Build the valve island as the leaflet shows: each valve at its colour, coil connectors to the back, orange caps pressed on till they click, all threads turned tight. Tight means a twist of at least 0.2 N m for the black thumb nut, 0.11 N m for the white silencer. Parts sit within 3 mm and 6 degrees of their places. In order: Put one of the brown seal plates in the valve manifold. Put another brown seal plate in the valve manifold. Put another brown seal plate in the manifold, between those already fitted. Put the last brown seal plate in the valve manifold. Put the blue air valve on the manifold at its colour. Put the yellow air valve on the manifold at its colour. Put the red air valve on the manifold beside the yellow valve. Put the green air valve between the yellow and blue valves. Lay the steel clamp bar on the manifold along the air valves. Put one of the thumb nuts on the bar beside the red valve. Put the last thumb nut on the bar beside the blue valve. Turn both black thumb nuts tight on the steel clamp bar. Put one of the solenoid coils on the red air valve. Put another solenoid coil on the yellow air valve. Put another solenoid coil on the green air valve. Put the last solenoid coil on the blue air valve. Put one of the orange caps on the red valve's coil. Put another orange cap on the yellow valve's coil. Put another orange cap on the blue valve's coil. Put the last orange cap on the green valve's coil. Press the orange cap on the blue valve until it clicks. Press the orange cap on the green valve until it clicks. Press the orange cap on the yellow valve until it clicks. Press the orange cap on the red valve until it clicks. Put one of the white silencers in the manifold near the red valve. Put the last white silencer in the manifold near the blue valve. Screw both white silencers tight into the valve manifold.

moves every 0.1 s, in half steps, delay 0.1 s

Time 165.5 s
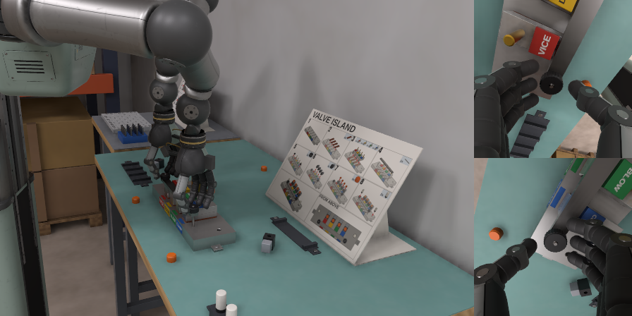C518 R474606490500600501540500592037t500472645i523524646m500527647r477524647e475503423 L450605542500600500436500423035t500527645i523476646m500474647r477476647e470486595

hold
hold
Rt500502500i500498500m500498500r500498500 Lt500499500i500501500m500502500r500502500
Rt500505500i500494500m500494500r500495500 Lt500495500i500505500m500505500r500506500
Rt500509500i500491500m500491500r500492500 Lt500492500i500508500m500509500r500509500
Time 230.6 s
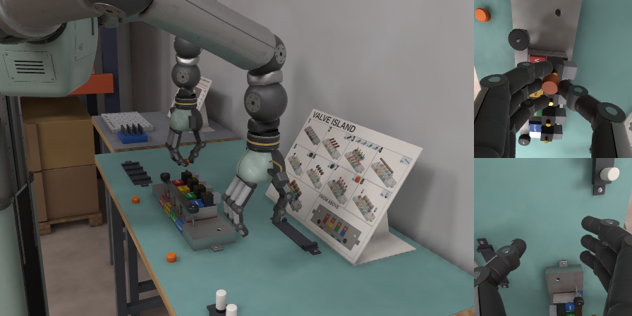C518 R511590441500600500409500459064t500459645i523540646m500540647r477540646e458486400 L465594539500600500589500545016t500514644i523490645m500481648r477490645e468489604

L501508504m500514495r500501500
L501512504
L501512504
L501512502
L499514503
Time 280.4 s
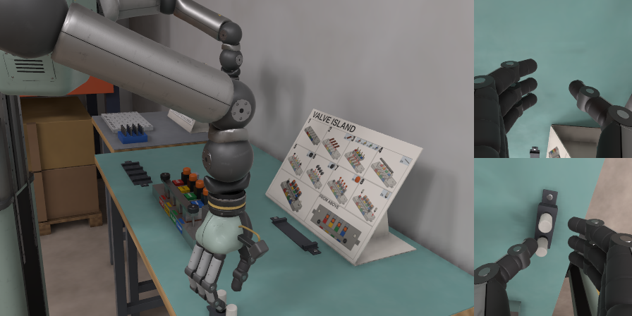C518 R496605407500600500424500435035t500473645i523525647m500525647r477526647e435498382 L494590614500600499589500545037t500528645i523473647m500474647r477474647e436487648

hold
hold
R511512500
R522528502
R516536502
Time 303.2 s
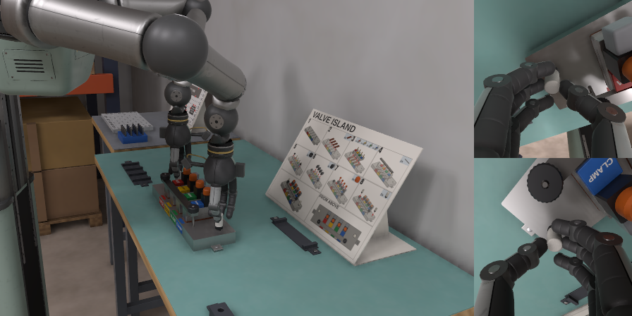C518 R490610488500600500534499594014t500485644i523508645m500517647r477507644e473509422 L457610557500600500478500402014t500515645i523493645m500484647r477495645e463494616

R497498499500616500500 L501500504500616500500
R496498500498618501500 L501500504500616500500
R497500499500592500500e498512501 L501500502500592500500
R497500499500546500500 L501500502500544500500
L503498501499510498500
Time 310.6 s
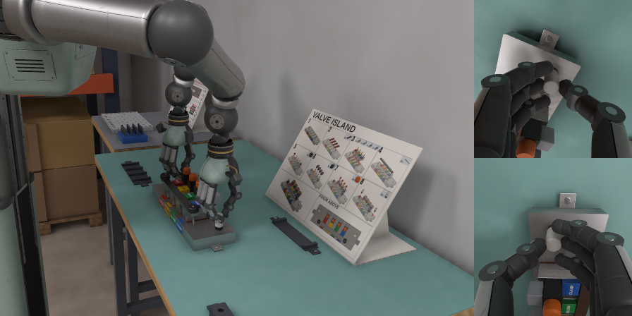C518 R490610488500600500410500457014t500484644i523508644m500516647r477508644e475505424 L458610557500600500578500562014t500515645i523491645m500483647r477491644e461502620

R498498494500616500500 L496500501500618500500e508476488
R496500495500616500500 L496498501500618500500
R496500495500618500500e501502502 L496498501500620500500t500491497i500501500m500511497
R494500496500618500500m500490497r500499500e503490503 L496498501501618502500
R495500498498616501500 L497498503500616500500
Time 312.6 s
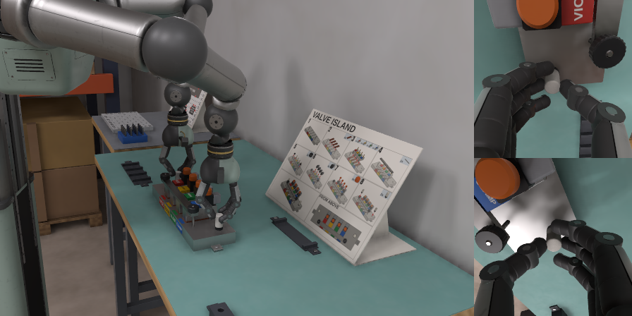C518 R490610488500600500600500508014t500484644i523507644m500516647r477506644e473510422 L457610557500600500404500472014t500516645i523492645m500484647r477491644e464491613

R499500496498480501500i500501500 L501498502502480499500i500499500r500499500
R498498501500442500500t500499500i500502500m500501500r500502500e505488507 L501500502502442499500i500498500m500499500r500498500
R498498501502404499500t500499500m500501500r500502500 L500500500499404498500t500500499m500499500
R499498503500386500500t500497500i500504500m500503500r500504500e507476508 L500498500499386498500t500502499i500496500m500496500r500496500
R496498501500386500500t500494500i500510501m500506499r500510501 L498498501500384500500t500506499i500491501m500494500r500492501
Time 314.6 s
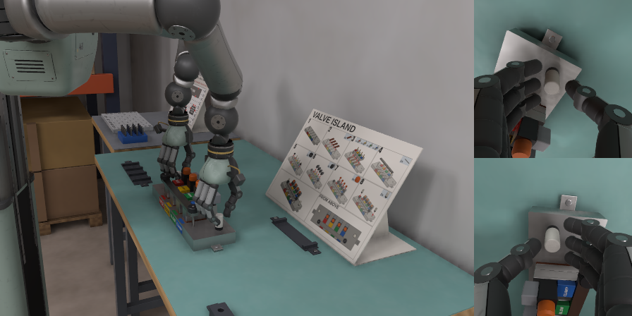C518 R490610488500600500427500432027t500477645i523521646m500522647r477521646e477494429 L457610557500600500556500583028t500524645i523479647m500478647r477479646e458509623

R497498499500386500500 L499498498502384499500e507486495
R497500499500384500500e501504502 L500498500500382500500
R499498503500384500500 L497500499499382498500i500499500
R498498501500384500500e499506498 L496500501502384499500e503496497
R498498501499384498500 L496498501500384500500e505484491
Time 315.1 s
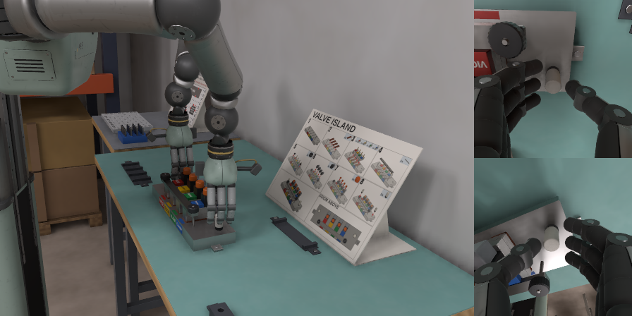C518 R490610488500600500527500404027t500477645i523521646m500522647r477521646e477494429 L458610557500600500451500587028t500524645i523479647m500478647r477478647e458510623

R497500499500386500500 L499498498499384498500
R498498501500394500500 L497498499499392498500
R500498500500432500500 L496498501500432500500
R498498501500476500500 L498500501500476500500
hold
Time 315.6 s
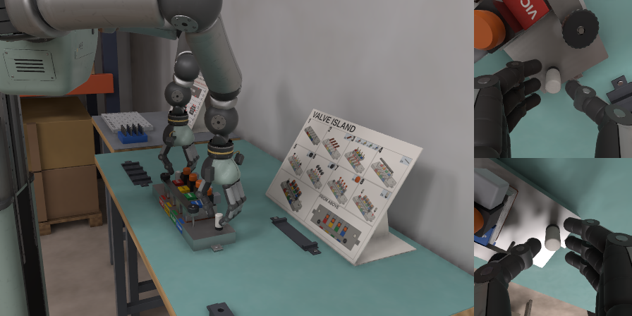C518 R490611488500600500590500456027t500477645i523521646m500522647r477521646e478491431 L458610557500600500402500521028t500524645i523479647m500478647r477478647e458510624

L497498499
Rt500501500i500499500m500498500r500499500 Lt500499500i500502500m500502500r500502500
R497498499t500504500i500495500m500495500r500496500 Lt500495500i500505500m500505500r500506500
Rm500495500 Li500505500m500505500
Rt500504500i500495500m500495500r500496500 Lt500495500i500505500m500505500r500506500
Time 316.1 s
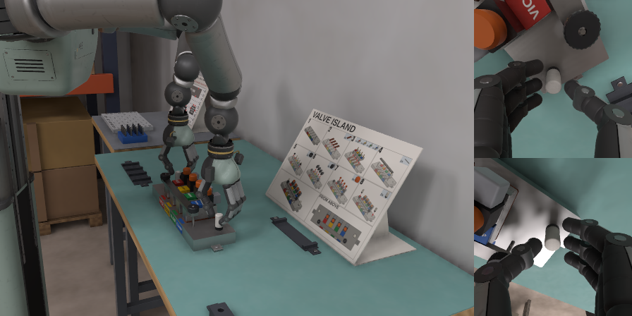C518 R490610487500600500590500456023t500479645i523518646m500519647r477519646e478491431 L458610557500600500402500521023t500521645i523481647m500481647r477482647e458510624

Rt500504500i500495500m500495500r500496500 Lt500495500i500505500m500505500r500506500
Rt500504500i500495500m500495500r500496500 Lt500495500i500505500m500505500r500506500
Rt500499500i500495500m500499500r500496500 Lt500501500i500505500m500501500
Rt500499500i500496500r500496500 Lt500497499i500501499m500502499r500501499
Rm500500499r500496500 Lt500493497i500502498m500504498r500502498
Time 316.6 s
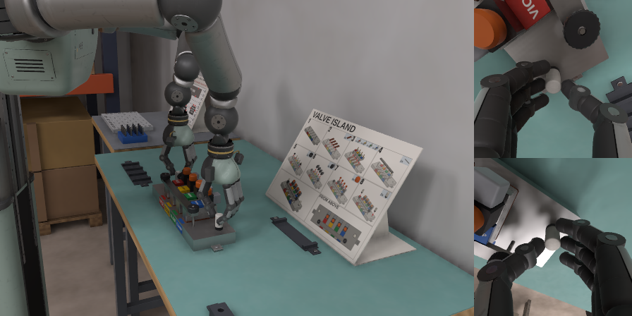C518 R490610487500600500590500455017t500481645i523511647m500516647r477514646e478491431 L458610557500600500402500521017t500518645i523488647m500484647r477489647e458510624

Rt500503499i500500499m500497499r500500499 Lt500489496i500503498m500506498r500503498
Rt500508498i500498499m500495499r500499499 Lm500506498
Rt500511496i500496498m500493498r500498499 Lm500507497r500503499
R498498501500508500500m500492497r500497499 L499498498500508500500
R500498500500548500500 L499498498500550500500i500501500m500508498e506488493
R499498498500592500500m500491497 L500498500500594500500m500508498
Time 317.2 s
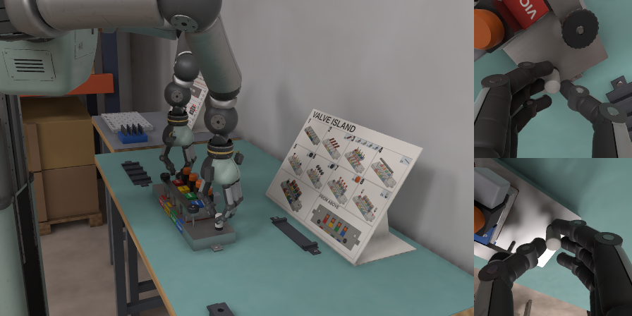C518 R490610488500600500588500453014t500484644i523507645m500516647r477510645e478491431 L457610557500600500403500523014t500516644i523491645m500484647r477493645e458510624

R499498498500614500500 L499498498500614500500
R501500497500616500500 L499498498500616500500t500491497i500501500m500509497e508480488
R501500497499616498500t500509497 L499498498501618502500
R500498496499614498500 L499500498501616502500
R500498496500616500500 L499500498498616501500r500501500e504482494
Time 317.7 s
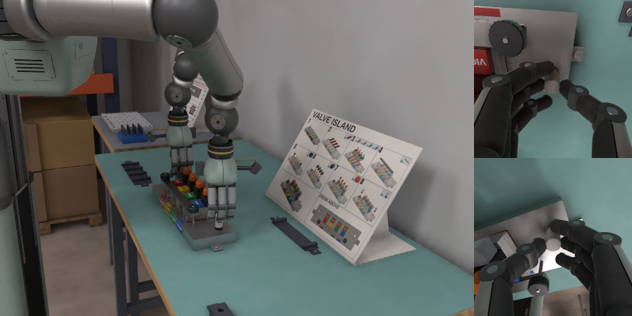C518 R490610488500600500509500400014t500484644i523506644m500515647r477509645e476498427 L458610557500600500468500595014t500516645i523492645m500484647r477493644e460505621

R500500496500616500500 L497498499500616500500
R500500494499616498500r500499500 L497498497500616500500
R500500494499616498500e496520495 L497498497501616502500
R498500494500618500500 L496500500501618502500
R497500493500616500500i500499500m500491497 L496500500500618500500e508478488
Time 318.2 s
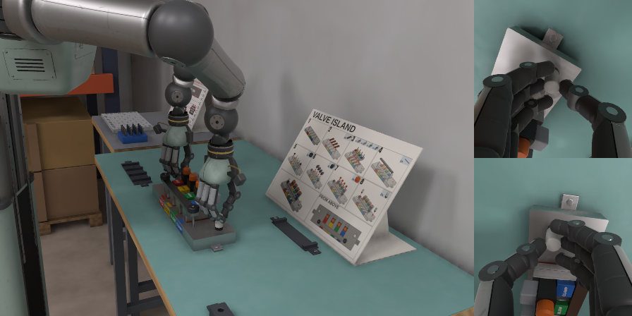C518 R490610488500600500415500447014t500484644i523506644m500515647r477508645e475504424 L458610557500600500571500571014t500515645i523492645m500484647r477494644e461501619

R497500493500614500500e496518495 L496498500500616500500
R495500493498616501500 L496498500500616500500
R495500493498618501500 L496500501500618500500
R495500493500616500500e499500498 L496500501500616500500
R494500496500616500500m500489496e501498504 L496498501501618502500e498502501
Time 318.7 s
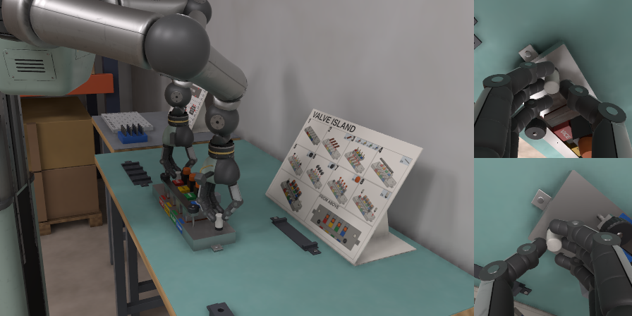C518 R490610488500600500415500552014t500485644i523505644m500516647r477508645e473510422 L458610556500600500595500468014t500515645i523492645m500484647r477494644e463496616

R494500496500618500500 L497498503500618500500
R495500498500616500500e502500506 L497500503500616500500
R495500498500616500500 L497500503500618500500e499504503
R495500498500614500500m500487496r500499500e501502502 L500498504500616500500
R497500499498614501500e504492505 L500498504500616500500
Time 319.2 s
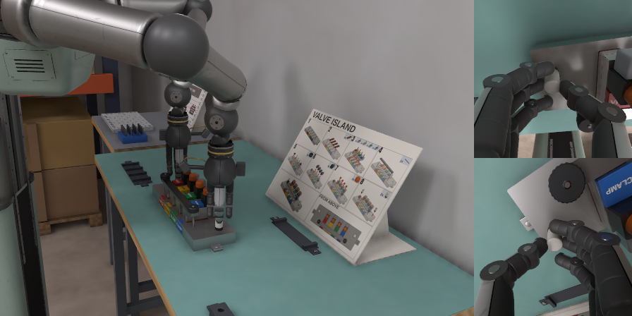C518 R490611488500600501509499600014t500486644i523505644m500517647r477508645e473509422 L457610556500600500512500401014t500515645i523492645m500484647r477494644e463495616

R497500499498618501500 L501500502500618500500e499504503
R497500499500616500500 L501500502500618500500i500501500m500510497
R499500498500616500500e496514495 L501498502500616500500t500491496
R499500498500608500500 L501498502500608500500
R499500496500568500500 L501500502500568500500
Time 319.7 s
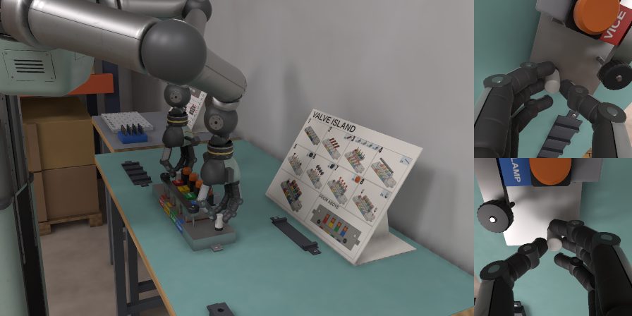C518 R490611488500600500593500537014t500485644i523505644m500517647r477507645e473511422 L457610557500600501417500444014t500516645i523493645m500484647r477494644e464494615

L501498502500524500500
hold
hold
Rt500506498m500491497 Lt500493498m500508498
Rt500502499m500497499 L500498500500498500500t500498499m500503499
R499500496498492501500t500499500m500501500 L500498500500492500500t500501500m500499500
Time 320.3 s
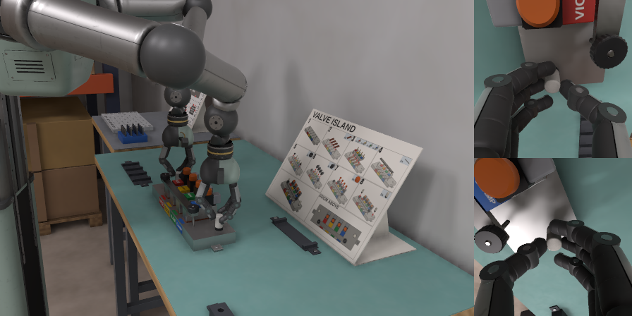C518 R490611488500600500600500508014t500485644i523505644m500516647r477507645e472512421 L457610557500600500404500472014t500516645i523493645m500484647r477494644e464493614

R499500496498480501500i500501500r500501500 L500500500500480500500i500499500r500499500
R499498498500442500500t500499500i500502500m500501500r500502500 L500500500500442500500i500498500m500499500r500498500
R498498501500404500500t500499500m500501500 L500498500499404498500t500501500m500499500
R497498503500388500500t500497500i500504500m500503500r500504500e507478506 L500498500501388497500t500503500i500496500m500497500r500496500
R497498503500386500500t500493500i500510501m500506499r500510501 L497500499502386499500t500506500i500490501m500494500r500490501
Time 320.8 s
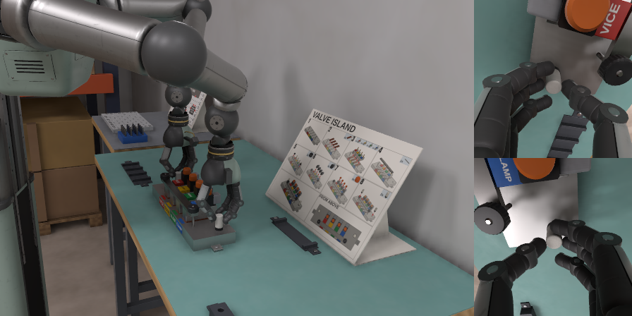C518 R490611487500600500588500548018t500483644i523507644m500518648r477509645e473511422 L458610557500600500424500435018t500518645i523492645m500483647r477493644e463495616

R498498501500384500500t500494500i500512501r500511501 L497500499500382500500t500507499i500489501m500496499r500488501
R498500501500384500500t500496500i500510501m500502499r500509501e506482510 L497500499499382498500t500504500i500491502r500490502
R498498501500386500500i500507501m500499500r500505501 L497498499501386497500t500501500r500494501
R498498501500384500500 L498498501502384499500t500499500i500497501
R498498501500386500500i500502501e506478510 L498500501500386500500e495518509
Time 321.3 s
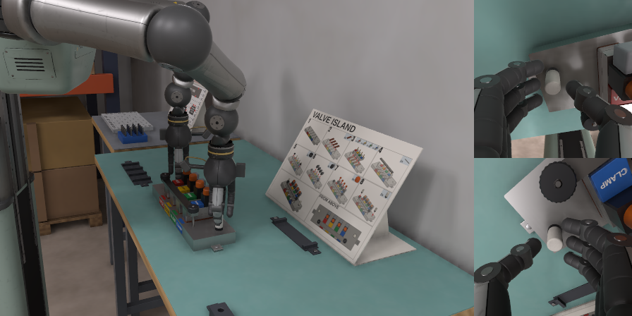C518 R490611487500600500498500600028t500477645i523519646m500523647r477520646e474505423 L458610557500600500524500403029t500524645i523480646m500478646r477480646e461501619

R498498501500384500500 L497498499500384500500r500499500
R498498501500386500500 L497498499500384500500
R496498500500386500500e508476514 L498498501502384499500e496514506
R493498499500384500500 L498498501502384499500
R498496501500384500500 L496500500501384497500
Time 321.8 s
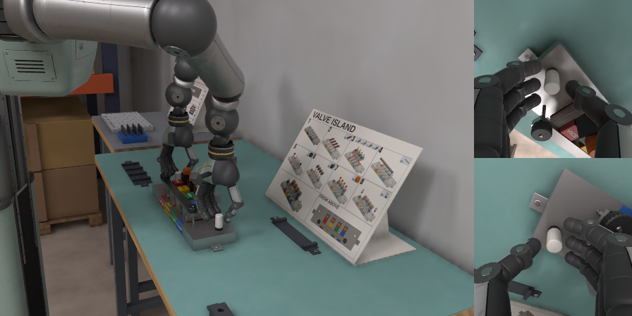C518 R490611487500600500411500545027t500477645i523521646m500522647r477521646e476499426 L458610557500600500597500477028t500524645i523479647m500478646r477479646e460506622

R498498501500386500500e507478519 L497500499501384497500e496516506
R500498500499386498500e504486509 L497498499500384500500
R498500501500384500500 L499498498500384500500e497508503
R495500498500386500500r500502501e501500504 L499500496502384499500r500498501e506494493
R497498499500384500500e499508498 L499498496501382497500e504494499
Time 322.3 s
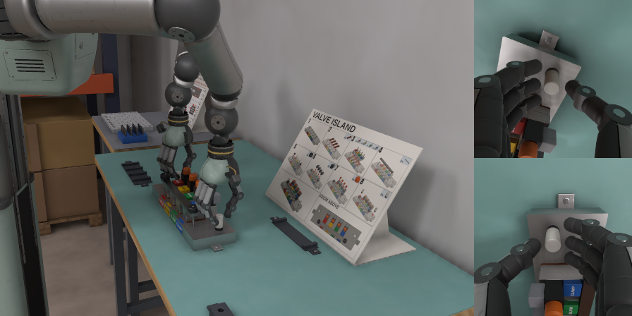C518 R490611488500600500419500441027t500477645i523521647m500522647r477520646e477494429 L458610557500600500565500576028t500524645i523479647m500478646r477479646e458509623

R497498499500384500500 L497498499499384498500
R498498501500384500500e500504500 L498498501500384500500e495510504
R499498503500384500500 L498498501500382500500i500497500e505488491
R497500499500386500500e501502502 L497500499500382500500
R499498498500386500500e500506500 L499500498502384499500
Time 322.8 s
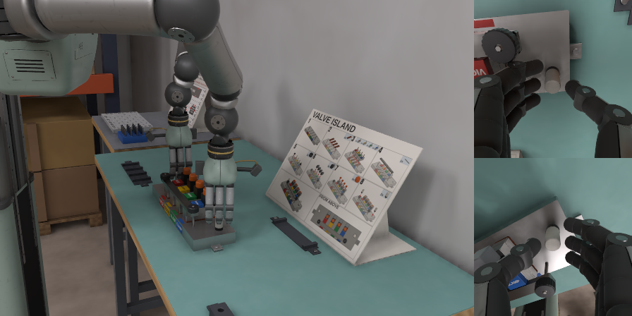C518 R490611488500600500516500401027t500477645i523521647m500522647r477522647e477494429 L458610557500600500461500592028t500524645i523480647m500478646r477478647e459509623

R497498499500386500500 L497498499502384499500
R498498501500392500500 L497498499499392498500e495510504
R496498501500434500500 L496500501499434498500
L499498503500476500500
L498498501
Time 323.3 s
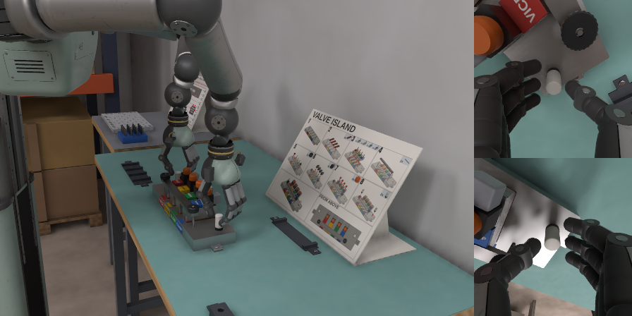C518 R490611488500600500589500454027t500477645i523521647m500522647r477522647e477492430 L458611557500600500403500522028t500524645i523478646m500478646r477478647e458511624

R500500500502500499500
hold
R497498499
Rt500501500i500498500m500498500r500497500 Lt500498500i500501500m500501500r500502500
Rt500504500i500495500m500495500r500494500 Lt500495500i500505500m500505500r500505500
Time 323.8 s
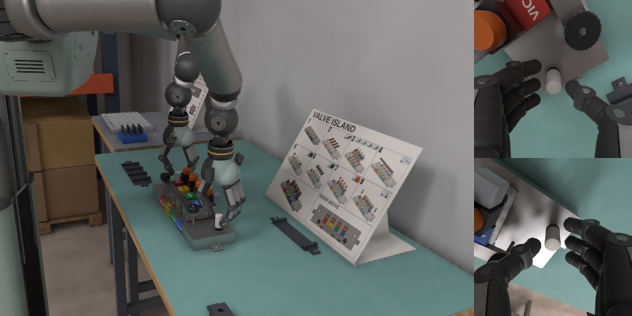C518 R490611487500600500589500455027t500477645i523521647m500522647r477522647e477492430 L458610557500600500402500521028t500524645i523478646m500478646r477478647e458511624

Rm500495500 Lr500505500
Rt500504500i500495500m500495500r500494499 Lt500495500i500505500m500505500r500505500
Rt500504500i500495500m500495500r500494499 Lt500495500i500505500m500505500r500505500
Rt500504500i500495500m500495500r500494500 Lt500495500i500505500m500505500r500505500
Rt500504500i500495500m500499499 Lt500501500i500505500m500502500r500506500
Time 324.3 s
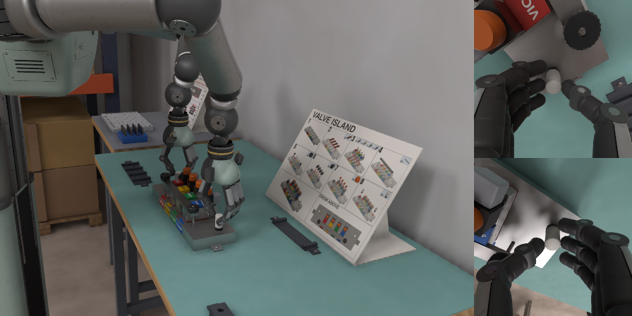C518 R490611488500600500589500455017t500482645i523514647m500516647r477513646e477492430 L458610557500600500402500521016t500518645i523485647m500484647r477485647e458511624

Rt500502500i500500499m500498499r500500499 Lt500501500i500505500m500499500
Rt500505498i500499499m500495498r500499499 Lt500495498i500501499m500503499r500501499
Rt500509496i500498498m500493497r500498498 Lt500490496i500501498m500505498r500502498
R498500501500508500500i500497499m500492498 L497500499500508500500t500487496i500502499m500507498r500503498
R500498500500548500500t500509496i500496499r500497499 L497498499500548500500t500489496i500502499
R499498498500592500500m500491498 L500498500500592500500m500507498
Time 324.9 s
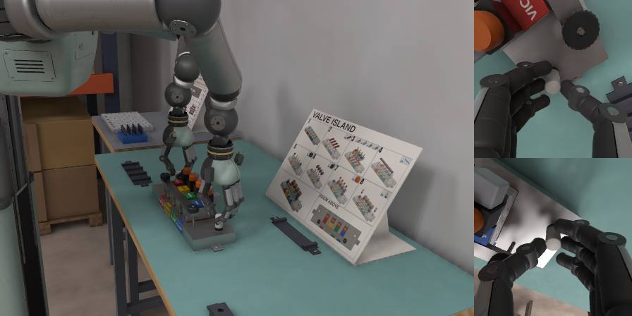C518 R490611488500600500588500453014t500484644i523510645m500516647r477509645e477492430 L457611557500600500403500523014t500516644i523490645m500484647r477491645e458511624

R499498498500614500500t500508497m500491497e497520493 L502498499500614500500m500508497e507482495
R499498498500618500500 L499498498500618500500i500501500m500509497
R499500498500616500500 L499500498500616500500
R499500498500618500500t500509497 L499498498500618500500e507482495
R499498496500616500500 L499498498501618502500
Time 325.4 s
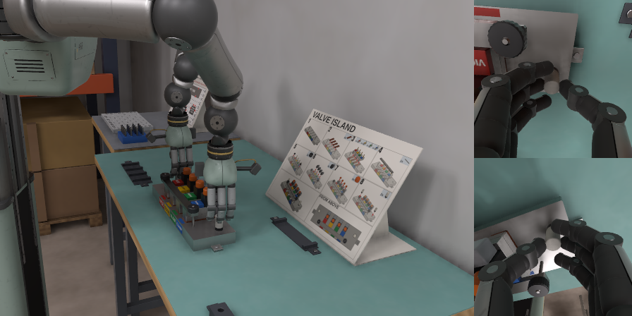C518 R490611488500600500508500400014t500484644i523507644m500515647r477507645e476498426 L457611557500600500467500595014t500515644i523491645m500484647r477492645e459508622

R499498496500616500500 L499498498501620502500e509478490
R500500496500618500500 L497498499498618501500
R498500494498618501500 L497498499498618501500
R498500494498618501500e497518497 L497498499500618500500e508480488
R498500494500616500500 L497498499502616499500
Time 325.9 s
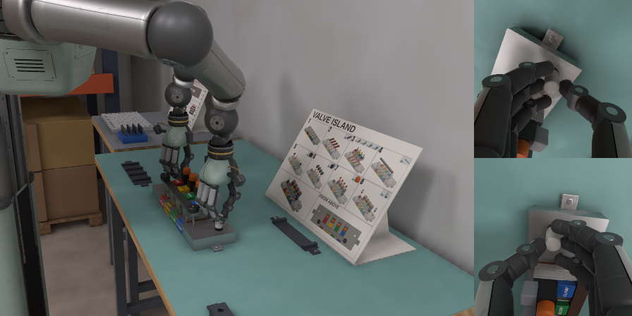C518 R490611488500600500414500448014t500484645i523507644m500515647r477507645e475505424 L458611557500600500571500571014t500515644i523492645m500483647r477492645e460503621

R497500493499614498500 L496498500500616500500
R495500493500616500500m500490497r500499500 L496498500501618502500e506482489
R496500495498618501500e497514499 L496498501500618500500
R496500495498616501500e504494505 L496498501500616500500
R496500495500616500500 L496498501500616500500
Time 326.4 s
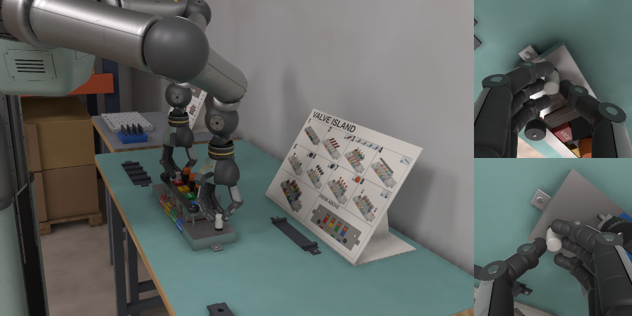C518 R490611488500600500415500553014t500485644i523507644m500516647r477507645e473510422 L458611557500600500595500468014t500515644i523492645m500483647r477492645e463497617

R494500496500616500500e497508499 L496498501500616500500e500500496
R494500496500616500500e501496504 L496498501500618500500
R495500498500614500500 L499500503500616500500
R495500498500616500500e501502504 L499498503500618500500e500504504
R497500497500618500500e503498507 L499498503500618500500
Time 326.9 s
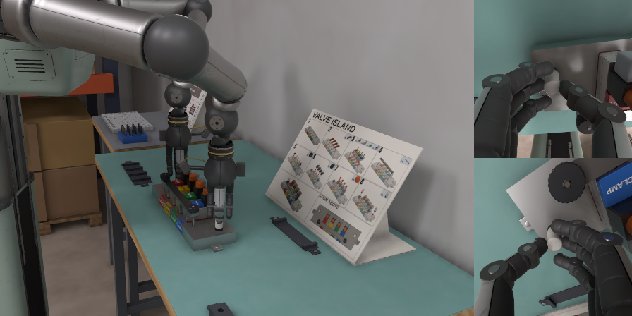C518 R490611488500600500509500600014t500485644i523507644m500517648r477506645e473510422 L457611556500600500514500401014t500515644i523492645m500484647r477492645e464495615

R497500499498618501500m500487496 L500500504500618500500e500498500
R497500499500614500500e501504502 L499498503500616500500
R497498499500616500500e503492501 L501498502500616500500
R499500498500608500500 L501500502500608500500
R499500498500568500500 L501498502500568500500
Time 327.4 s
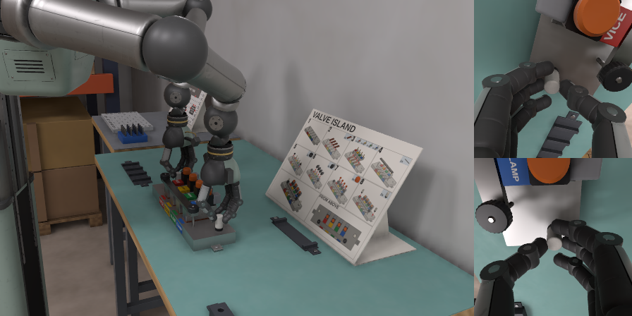C518 R490611488500600500593500536014t500485644i523507644m500517648r477506645e473509422 L457611557500600500417500444014t500515644i523492645m500484647r477492645e464493614

L501498502500524500500
Lt500491497m500510497r500501500
hold
Rt500506498i500499500m500492497 Lt500493498m500508498
Rt500502499i500499500m500497499 Lt500498499m500502499r500499500
Rt500499500i500501500m500501500 L501498502500496500500t500500499m500499500
R498498501500492500500r500501500 L501500502500492500500i500499500r500498500
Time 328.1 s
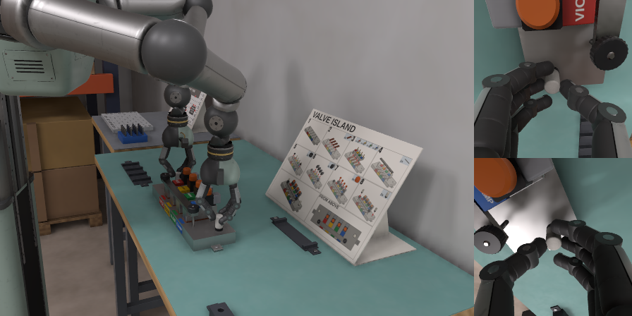C518 R490611488500600500600500507014t500484644i523507644m500516647r477506645e473511422 L457611557500600500404500472015t500516645i523492645m500484647r477493645e464492613

R498498501500480500500t500499500i500502500m500501500r500502500 L500500500500482500500t500500499i500498500m500499500r500498500
R498498501500442500500i500502500m500501500e506486509 L500498500500442500500t500500499m500498500r500498500
R498498501500402500500t500497500i500504500m500503500r500504500 L498498501500402500500t500502500i500496500m500496500r500496500
R499498503500384500500t500494500i500510501m500506499r500510501 L498500501501386497500t500506500i500491501m500494500r500491501
R497500503500382500500t500494500i500510501m500504499r500511501e509478512 L498500501501384497500t500507500i500490501m500496499r500490501e497518510
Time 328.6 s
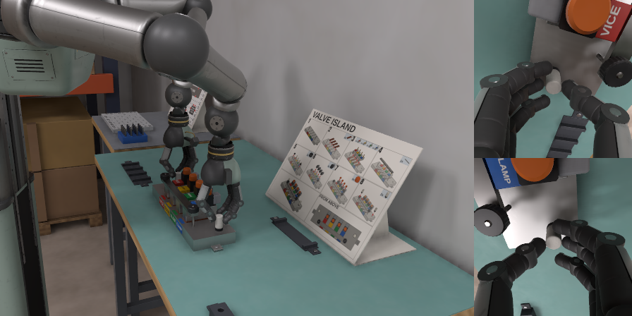C518 R490611487500600500588500548018t500482645i523509644m500518648r477509644e474508422 L458611557499600500425500434020t500519645i523490645m500481647r477490645e464494615

R498498501500382500500t500496500i500509501r500509501 L497498499500382500500t500505500i500492501m500499499r500492501
R497498499500382500500i500505501r500506501 L497498499500380500500t500501500r500495501
R496498500500382500500i500503501e507476512 L497500499502380499500i500498501
R498498501500382500500m500499500 L497498499501382497500
R498498501500380500500 L497498499501382497500e496518510
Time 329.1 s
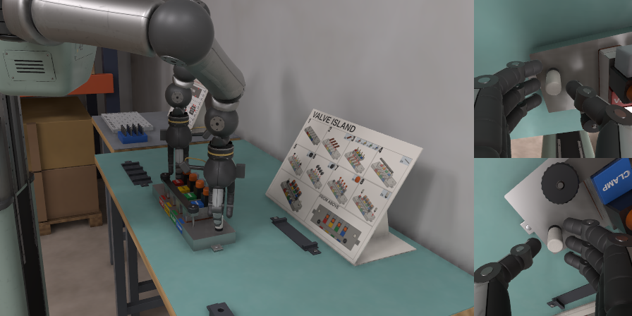C518 R490611487500600500496500600028t500477645i523520646m500522647r477521646e475502425 L458611557500600500526500404028t500524645i523479646m500478646r477480646e462500618

R498498501500384500500 L498500501500384500500r500499500
R499498503500384500500 L498500501500384500500e494516507
R496500500500382500500e507474517 L496498501500392500500
R496498500499382498500 L496498500502432499500
R496496501499382498500
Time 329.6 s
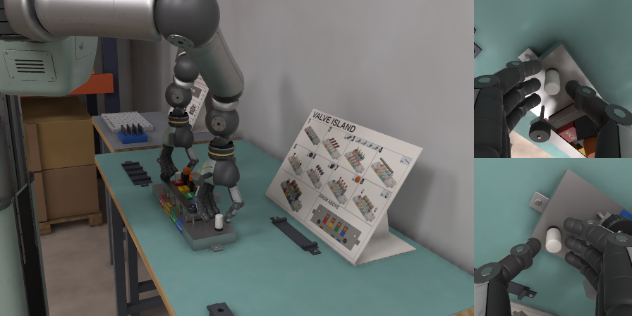C518 R490611488500600500408500539027t500477645i523521646m500521647r477521646e477496428 L458611557500600500598500479028t500524645i523479647m500478646r477479646e460504621

R496498501500380500500 L497500499500496500500
R499498498500382500500e501490504
R497500497500382500500r500503501
R495500498500382500500e500504500 L497498499
R498498501500382500500
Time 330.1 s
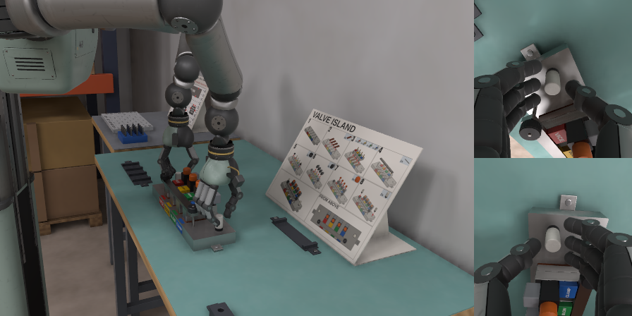C518 R490611487500600500425500434027t500477645i523521646m500521647r477521646e478491431 L458611557500600500600500490028t500524645i523479647m500478646r477479646e460504621

R498498501500390500500e501504502
R501498502499430498500e500510494
hold
R497500499500496500500
hold
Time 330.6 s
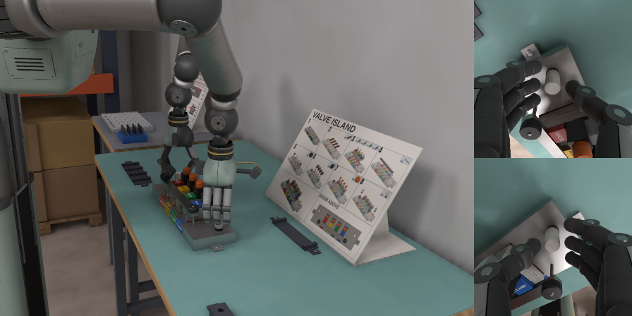C518 R490611488500600500490500401027t500477645i523521646m500521647r477521647e478492430 L458611557500600500599500490028t500524645i523479647m500478646r477479646e460504621

hold
Rt500501500i500499500m500498500r500498500 Lt500499500i500502500m500501500r500501500
Rt500504500i500496500m500495500r500495500 Lt500496500i500505500m500504500r500505500
R498498501m500495500e499510498 Li500505500
Rt500504500i500496500m500495500r500495500e499516496 L497500499t500496500i500505500m500504500r500505500
Rt500504500i500496500m500495500r500495500 Lt500496500i500505500m500504500r500505500
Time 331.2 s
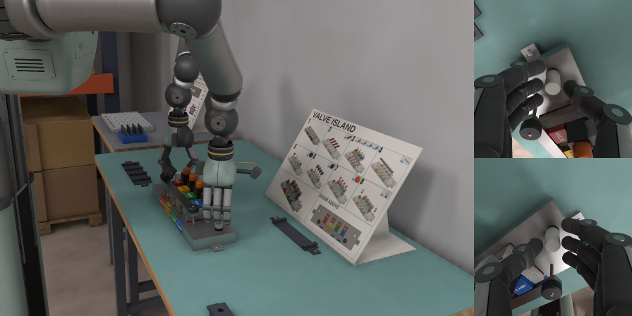C518 R490611488500600500491500400020t500480645i523518646m500517647r477517647e477493430 L457611557500600500600500490022t500521645i523483647m500481646r477483646e460505621

Rt500504500i500496500m500495500r500495500 Lt500496500i500505500m500504500r500505500
Rt500499500i500496500m500499500r500495500 Lt500496500i500505500m500504500r500505500
Rt500499500i500496500r500496500 Lt500501500i500501500m500500501r500502500
Rt500501500i500498500m500498499r500499500 Lt500491496i500504498m500505498r500503498
Rt500511496i500497498m500493497r500496498 Lt500482492i500508496m500510496r500507497
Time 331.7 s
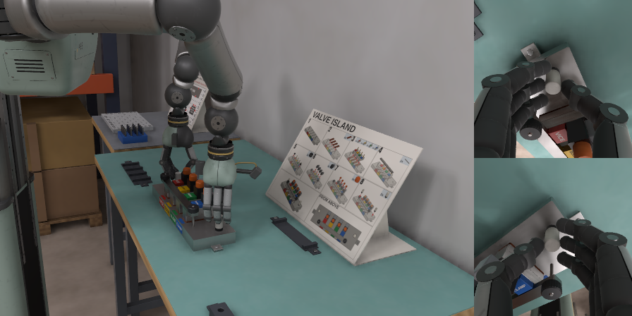C518 R490611488500600500491500400017t500480645i523512646m500515647r477511647e477494429 L457611557500600500599500490017t500518645i523489647m500483647r477488646e460505621

Rt500520492i500493497m500488496r500492496 L497498499t500475488i500512495m500514494r500511495
Rt500526487i500489495m500484493r500488494 Lt500478489i500509496
Rt500523488r500491496 Lt500479489i500506497m500517493r500506497
Rt500522489m500481493 Li500503499m500519493r500503499
R496496495500510500500 L494496500500508500500t500480490
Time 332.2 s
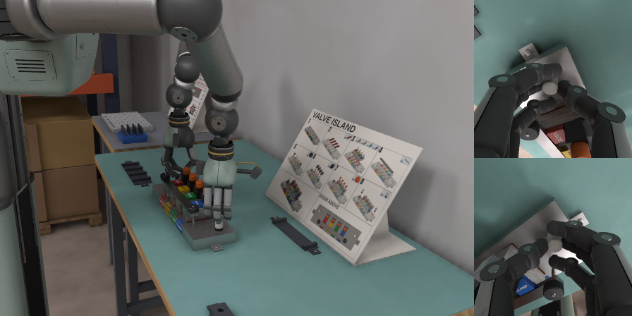C518 R490611488500600500491500400013t500486644i523502642m500516647r477500641e477494429 L458611557500600500600500490013t500513643i523501641m500482647r477499641e460505621

R496496495500550500500i500499500m500479492e497520486 L494496500500548500500
R498498494500594500500 L494498500500590500500i500501500m500520493
R495496493500616500500 L492498501500612500500t500480490r500501500
R495496493499620498500 L492496501500616500500e507478491
R496498495500622500500 L491496499500616500500m500521492
